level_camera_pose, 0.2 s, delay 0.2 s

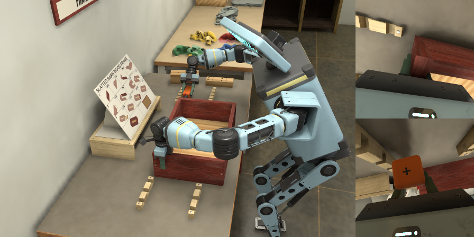R 21 1043 1869, -20 63 -75, 97 0 -25, 42. L -100 1045 1219, -1 100 0, 24 0 97, 19. Base. Camera 1117, -2 55 84, 100 3 0
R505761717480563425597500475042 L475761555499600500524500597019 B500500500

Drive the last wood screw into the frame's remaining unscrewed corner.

R504761714481561423597500476032 L475761557499600500524500597000
